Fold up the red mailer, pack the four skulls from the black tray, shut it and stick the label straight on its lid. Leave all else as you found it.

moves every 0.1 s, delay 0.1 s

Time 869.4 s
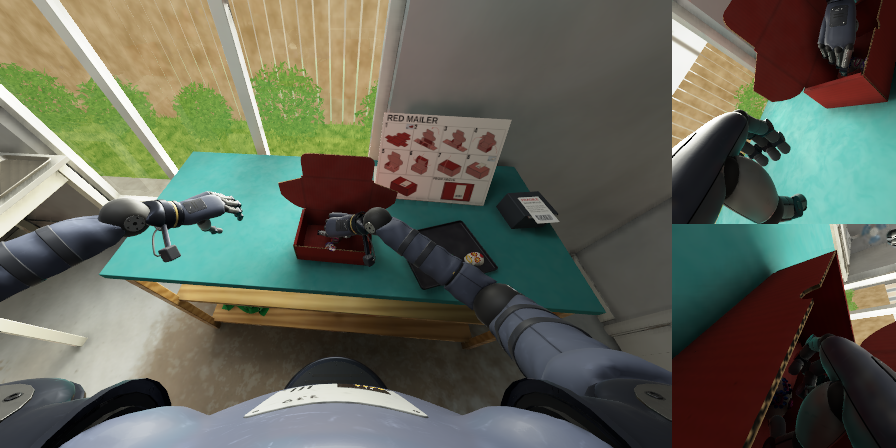C553 R504660360501587550400500502030t516515608i516579608m506543573r490540564l478539558e585616283 L428627344503595531424522439047t515484625i521422625m504422626r487422621l473420609e366568250 E500553

R503450500500501500500
R508452499499503501500
R523464495497507502500
R543481492495514504500
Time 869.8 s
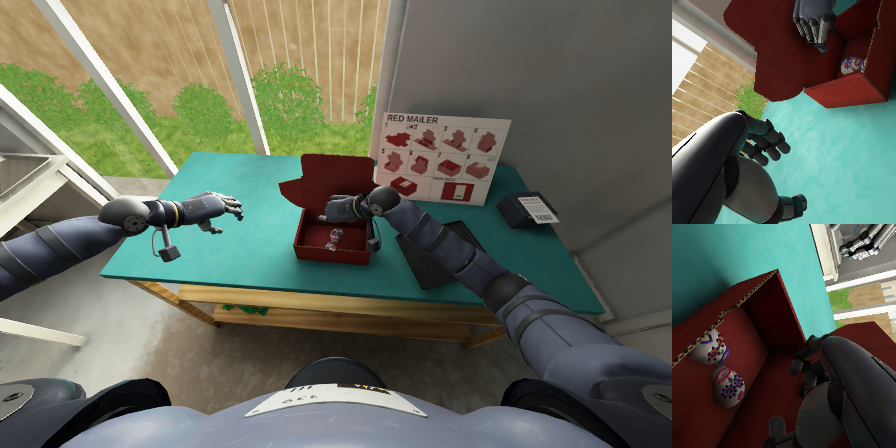C553 R506639359502587550400500504031t516515608i516579608m506543574r490540566l479539559e589611287 L428627344503595531424522439047t515484625i521422625m504422626r487422621l473420609e366568250 E500553

R558495489494519505500
R565500487493521506500
R566501487493521506500
R565501487493521505500
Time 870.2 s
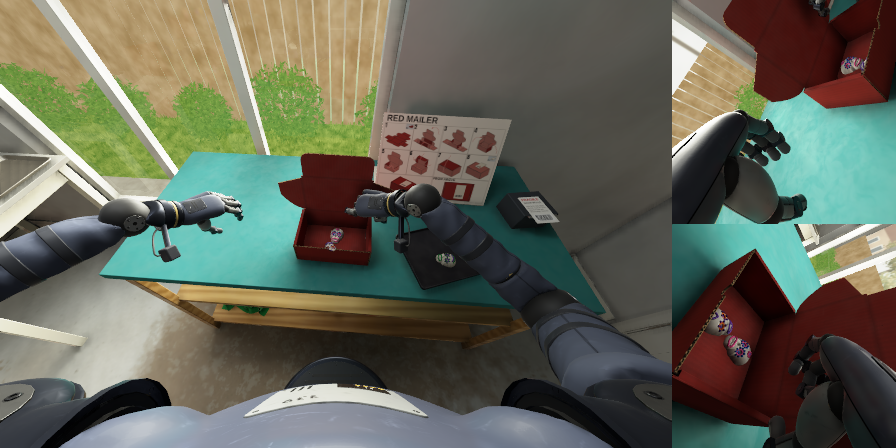C553 R529635354507591541405493530031t516515608i516579608m506543574r490540566l479539559e604610276 L428627344503595531424522439047t515484625i521422625m504422626r487422621l473420609e366568250 E500553

R564501488493521505500
R565502488493521506500
R566502488493521506500
R566501488492522505500
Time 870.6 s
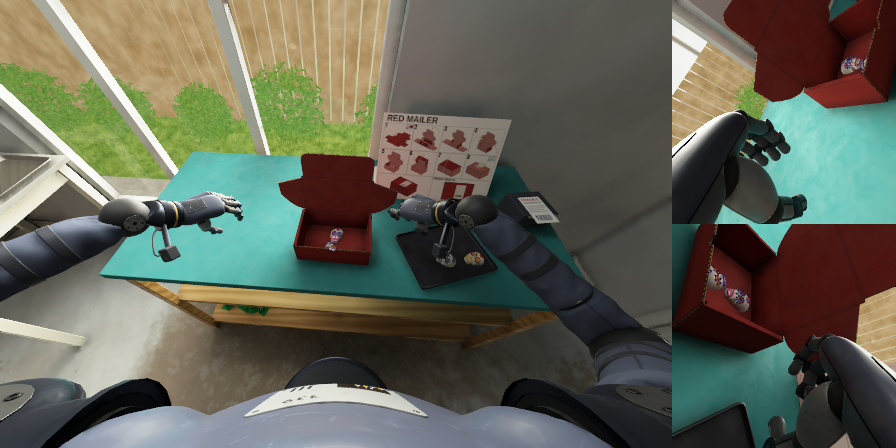C553 R559635348509595528420490560031t516515608i516579608m506543574r490540566l479539559e621603259 L428627344503595531424522439047t515484625i521422625m504422626r487422621l473420609e366568250 E500553

R566501487492522505500e524472467
R566502487493521505500
R566502488493521505500
R566501488493521505500
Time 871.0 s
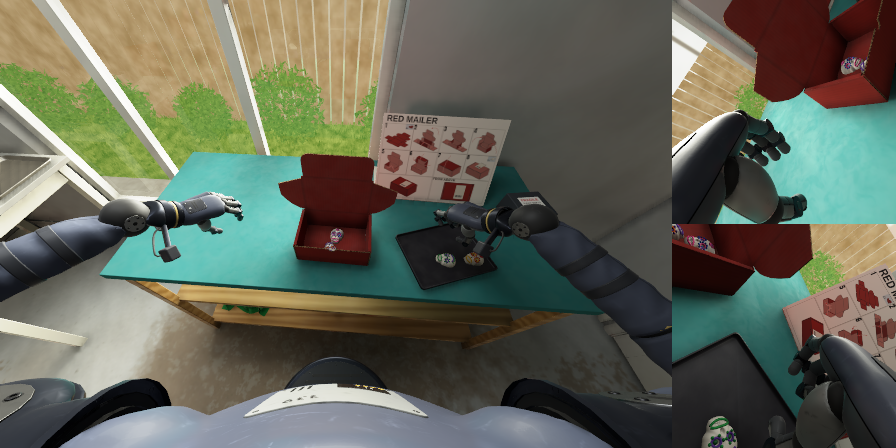C553 R588636342508599515445492583031t516515608i516579608m506543574r490540566l479539559e633590244 L428627344503595531424522439047t515484625i521422625m504422626r487422621l473420609e366568250 E500553

R566501487493521505500
R566501487493521505500e510467484
R551501490495516504500e504484489
R523501495497508502500e501495497
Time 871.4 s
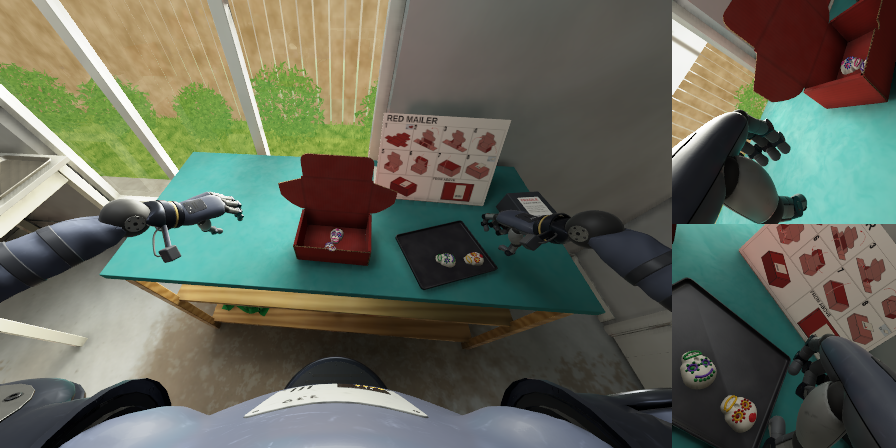C553 R617637336502600502476498597031t516515608i516579608m506543574r490540566l479539559e639573235 L428627344503595531424522439047t515484625i521422625m504422626r487422621l473420609e366568250 E500553

R505500499e501497499
hold
hold
R489520502500507499500e496515504
